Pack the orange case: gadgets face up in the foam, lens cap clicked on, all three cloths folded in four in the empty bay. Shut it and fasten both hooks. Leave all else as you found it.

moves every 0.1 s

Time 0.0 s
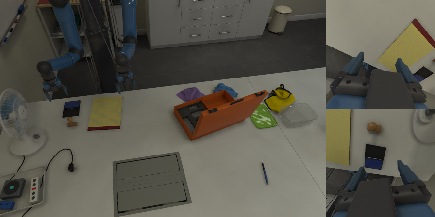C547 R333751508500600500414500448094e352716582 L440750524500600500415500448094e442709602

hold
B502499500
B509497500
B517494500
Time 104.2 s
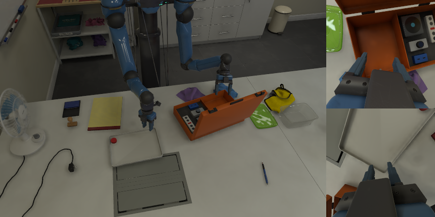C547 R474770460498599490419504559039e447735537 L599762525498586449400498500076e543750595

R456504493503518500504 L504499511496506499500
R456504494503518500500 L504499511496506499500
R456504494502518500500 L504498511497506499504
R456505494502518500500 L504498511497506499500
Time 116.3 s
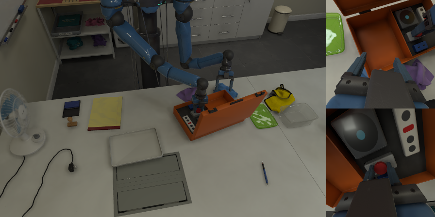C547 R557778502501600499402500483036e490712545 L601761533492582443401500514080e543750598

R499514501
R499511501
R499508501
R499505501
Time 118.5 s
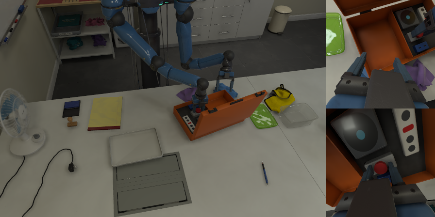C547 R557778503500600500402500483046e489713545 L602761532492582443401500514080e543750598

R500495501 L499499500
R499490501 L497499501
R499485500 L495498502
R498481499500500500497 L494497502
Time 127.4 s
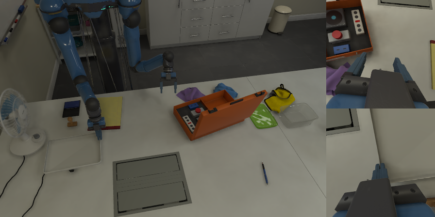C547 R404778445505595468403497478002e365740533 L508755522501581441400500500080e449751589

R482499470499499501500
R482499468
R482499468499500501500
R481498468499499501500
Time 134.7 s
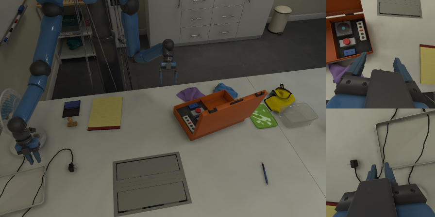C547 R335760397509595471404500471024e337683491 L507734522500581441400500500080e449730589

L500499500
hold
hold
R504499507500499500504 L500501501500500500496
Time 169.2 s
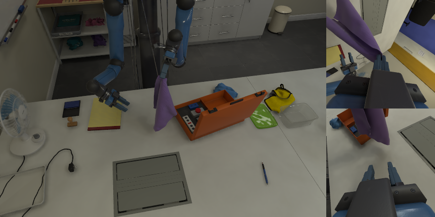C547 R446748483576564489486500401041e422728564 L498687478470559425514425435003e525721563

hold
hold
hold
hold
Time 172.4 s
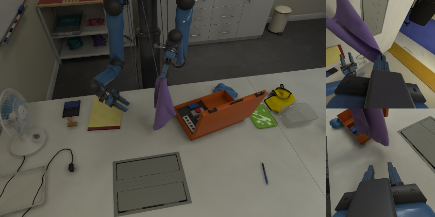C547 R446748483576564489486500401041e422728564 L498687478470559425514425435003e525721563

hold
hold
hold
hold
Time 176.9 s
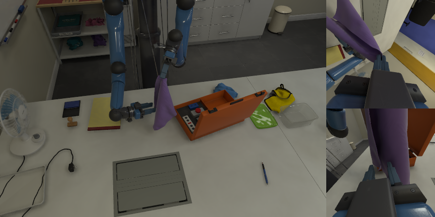C547 R487747484589518541542500409038e429716536 L498687478470559425514425435003e525721563

R514503507500500500492
R509502505
R505500503
R502500501
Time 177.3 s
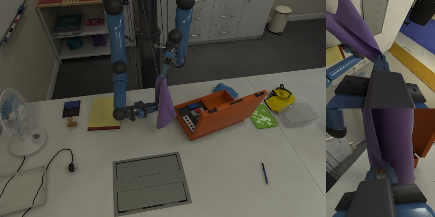C547 R490748486589518541542500409030e431717538 L498687478470559425514425435003e525721563

R500500500
R499500500500500500493
hold
R500500500500500500492
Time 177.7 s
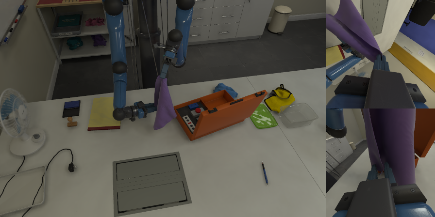C547 R490748485589518541542500409016e431717538 L498687478470559425514425435003e525721563

hold
hold
R500499500500500500494
hold
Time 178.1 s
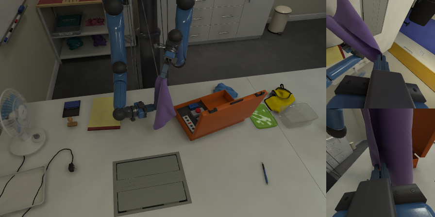C547 R490748485589518541542500409008e431717538 L498687478470559425514425435003e525721563

hold
hold
hold
hold
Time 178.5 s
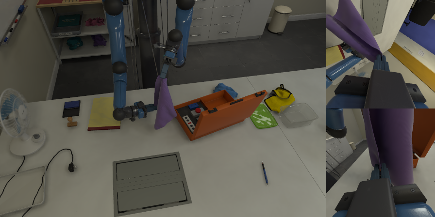C547 R490748485589518541542500409008e431717538 L498687478470559425514425435003e525721563

hold
hold
hold
hold
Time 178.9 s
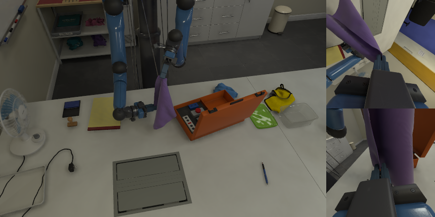C547 R490748485589518541542500409008e431717538 L498687478470559425514425435003e525721563

hold
hold
hold
hold
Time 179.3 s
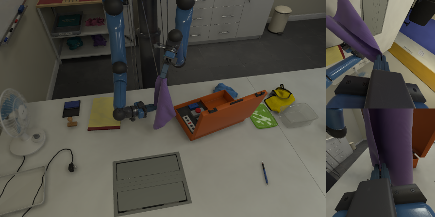C547 R490748485589518541542500409008e431717538 L498687478470559425514425435003e525721563

hold
hold
hold
hold
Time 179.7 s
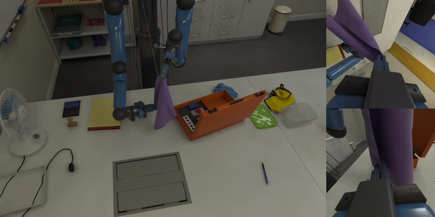C547 R490748485589518541542500409008e431717538 L498687478470559425514425435003e525721563

hold
hold
hold
hold
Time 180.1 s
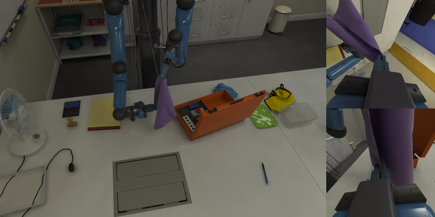C547 R490748485589518541542500409008e431717538 L498687478470559425514425435003e525721563

hold
hold
hold
hold
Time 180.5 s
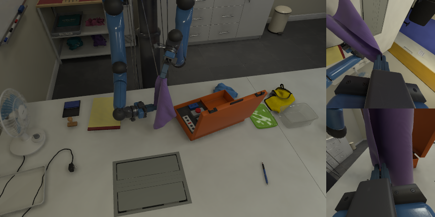C547 R490748485589518541542500409008e431717538 L498687478470559425514425435003e525721563

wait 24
R500500500500500500495
hold
hold
hold
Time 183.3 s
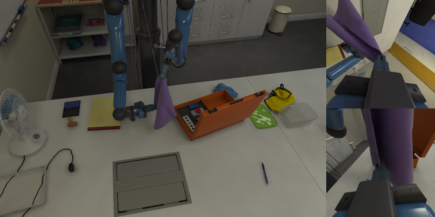C547 R490748485589518541542500409002e431717538 L498687478470559425514425435003e525721563

hold
hold
hold
hold
R497498499499501502500 L501499500500500501500
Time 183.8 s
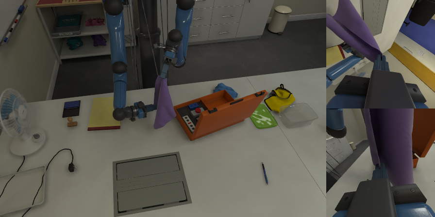C547 R490748485589518541542500409002e431717538 L498687478470559425514425435003e525721563

R494497496497503504500 L502499499501500501500
R490495493495504507500 L504499497502500501500
R488494492493504509500 L505500496502500501500
R487493491492505510500 L506500497502501501500
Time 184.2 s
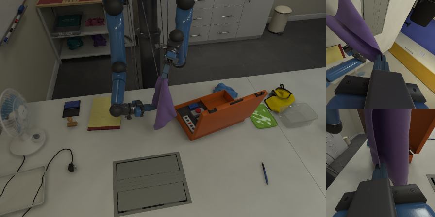C547 R486746482589530535537497407002e430719541 L499687477469560427515427434003e526720562

R486493490493505510500 L507500497503501501500
R485493490493505510500 L507500496
R485492490493505510500 L507501496502500500500
R485492490493505510500 L507502497503501501500
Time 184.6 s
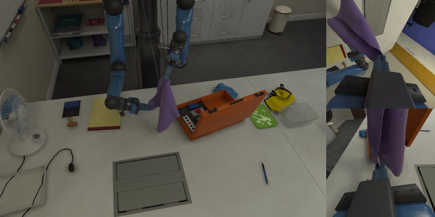C547 R479743478585547524531492405002e428720544 L502688475467562429515429431003e527719559

R484492490493505510500 L507503497503501501500
R484491490493505510500 L507503497502500501500
R485490490492505510500 L507504497502500501500
R485490490492506510500 L507506497503501501500
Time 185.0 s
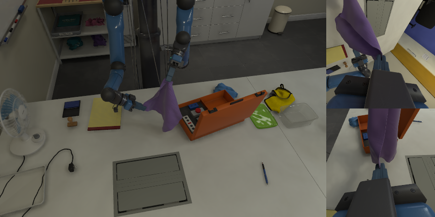C547 R473740474579560513526487404002e427721545 L505689474466564431515432429002e529718558

R484490490493506509500 L508508497
R484489489493505510500 L507508498502500501500
R484489489492505510500 L507508498503500501500
R485488490492505510500 L506510497503501500500
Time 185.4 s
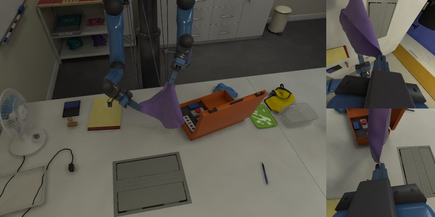C547 R465735468568573497519478405002e426721545 L509693473464567435515435425002e532718558

R487488491493505510500 L505511497502501501500
R487487490493505510500 L505512497502500501500
R487487490493505510500 L505512497503500501500
R488488490493505510500 L503512497503501501500
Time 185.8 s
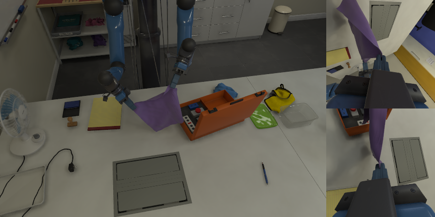C547 R459729464555582483516470406002e427720543 L511698471463569438515438423002e533719559

R489489491493505510500 L502513497
R490489491492505510500 L502513496502500500500
R490489491492505510500 L501514496503500501500
R491489491493505510500 L500513497503501501500
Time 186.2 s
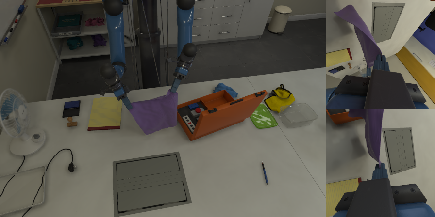C547 R454724460540586470514461409002e429720543 L512705469462571440515441421002e534720561

R491489491493506510500 L500513497502501501500
R492490491492506510500 L500513496502501501500
R492490492492505510500 L499513496503501501500
R492491493493505511500 L499512496
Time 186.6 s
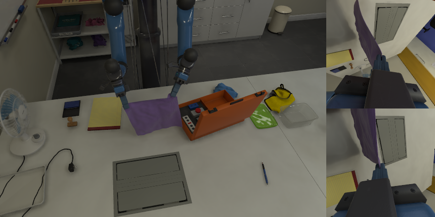C547 R451720456524587457513454412002e431720542 L511711468459572444515445418002e534720561

R492491492493505510500 L499512496502500500500
R494493494494504508500 L499510497503500500500
R496495496495503506500 L499506498
R498497498 L500503499
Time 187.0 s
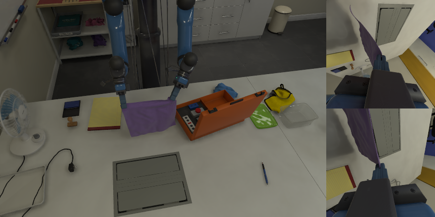C547 R448717453510585449515448416002e433720543 L511715466459573446515447417002e534720561

R498499499499501501500 L501501500500500500500
hold
hold
hold
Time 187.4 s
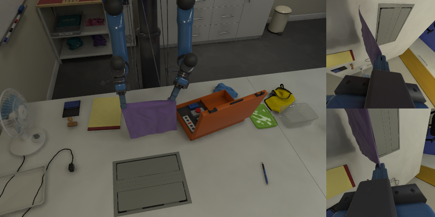C547 R448717453509585448514447416002e434720543 L511715466458573446515447417002e534720561

hold
hold
hold
hold
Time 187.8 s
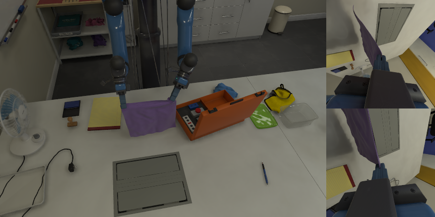C547 R448717453509585448514447416002e434720543 L511715466458573446515447417002e534720561

hold
hold
hold
hold
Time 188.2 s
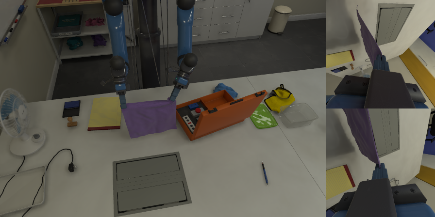C547 R448717453509585448514447416002e434720543 L511715466458573446515447417002e534720561

hold
hold
hold
hold
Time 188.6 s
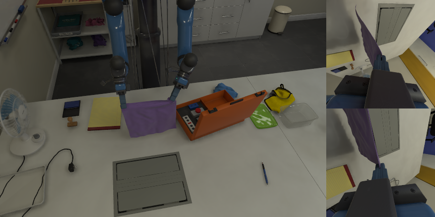C547 R448717453509585448514447416002e434720543 L511715466458573446515447417002e534720561

hold
hold
hold
hold
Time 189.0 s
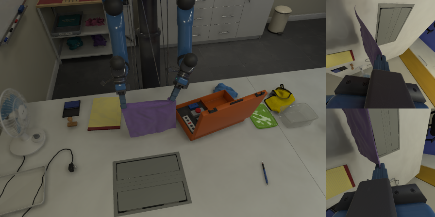C547 R448717453509585448514447416002e434720543 L511715466458573446515447417002e534720561

hold
hold
hold
hold
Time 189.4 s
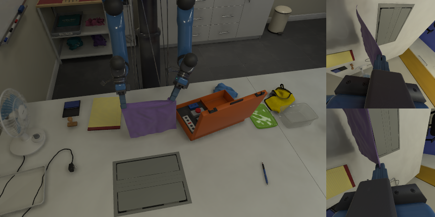C547 R448717453509585448514447416002e434720543 L511715466458573446515447417002e534720561

R499503504 L501503504
R499506508501500500500 L501507507501499499500
R499509512 L501512510502499499500
R499512515502500500500 L501516513502499499500
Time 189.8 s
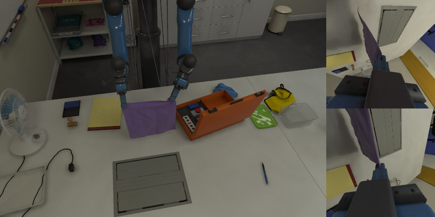C547 R448720457509585449515448416002e433721546 L511720469459574447515448416002e534722564

R498514516 L501518514502499498500
R498514517502500500500 L501517514502499498500
R498514517502500501500 L500516515502499498500
R497514517502500501500 L499515516503499498500
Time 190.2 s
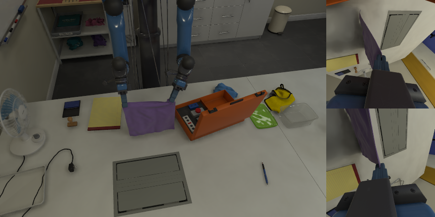C547 R447726464508587451515450415002e432724553 L510727475462577449515450414002e533725572

R497515518502500500500 L498515517503498498500
R497515518503501500500 L498514518
R496515518 L498514518502499499500
R497515518502500500500 L499514518503499498500
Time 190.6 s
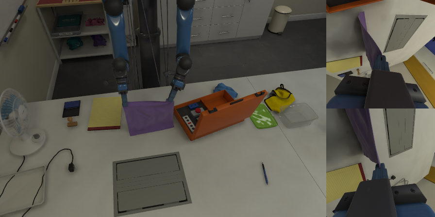C547 R446732471508588454515453413002e431727561 L509734482464579451515453413002e533727580

R497515518502500500500 L499514518503499498500
R496514518503500500500 L498514518503499499500
R496514518503500501500 L498514518503499499500
R496515518502500501500 L498514518503499499500
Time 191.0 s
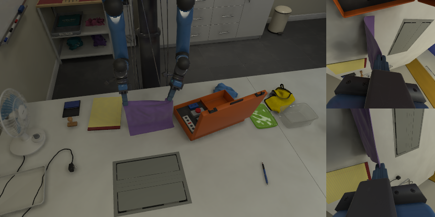C547 R445739479507590457515456411002e430729569 L508740490465582454516456411002e532729587

R497515518502500500500 L498514518503499499500
R497514518503500500500 L498514518503499499500
R496514518503500500500 L498514518503499498500
R496515518503500501500 L498514518503499498500
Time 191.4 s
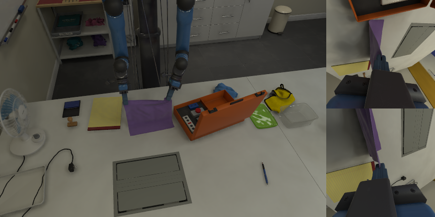C547 R443745487507591460516459410002e428730578 L506747498467584457516460410002e533730595

R497515518504500501500 L498514518504500499500
R497515519504500500500 L498514518504500499500
R497515519504500500500 L498514518504499499500
R497515518503500501500 L498514518504499499500
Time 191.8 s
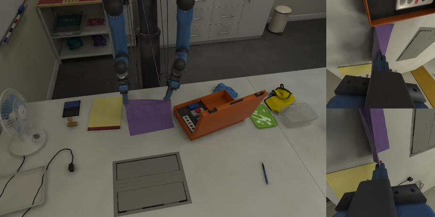C547 R442751494506593465516464408002e427730585 L505753505468586461516465408002e533730602

R496515518503500501500 L498514518503499499500
R497515518504500500500 L498515518503499499500
R497515518504500500500 L498515518504500499500
R497516518504501500500 L498514518504500499500
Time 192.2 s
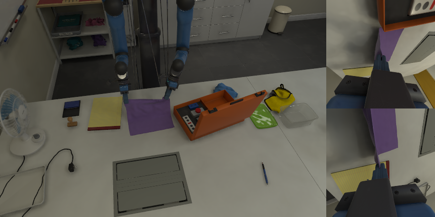C547 R441758502505595469516469406002e426730593 L503760513469589465516469406002e534730608

R497516518503501501500 L498514518504499499500
R496515518503500501500 L498514518504499499500
R497515518504500500500 L499515518504500499500
R497515518504500500500 L498514518504500499500
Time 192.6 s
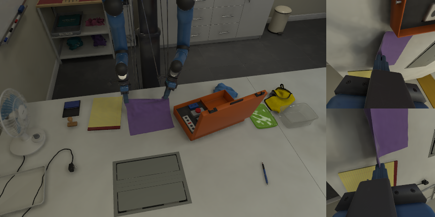C547 R439765510505596474516474405002e425729600 L502766521470591470516474405002e536730614

R497515519504500501500 L498514518504499499500
R496514519504500501500 L498514518504499499500
R497514519505500500500 L498515519505500499500
R497514518505500500500 L498513518505500499500
